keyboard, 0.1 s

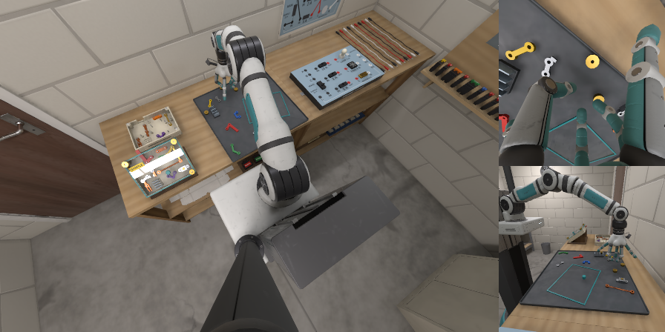R -131 753 810, 0 100 0, 97 0 25, 38, tips 0 -27 146, 108 -35 133, 16 22 146, -16 21 146, -112 -37 129. Base. Camera 825, 0 93 36, 100 0 0

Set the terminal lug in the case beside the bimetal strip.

> d1 x1 B 0 -27 0.0
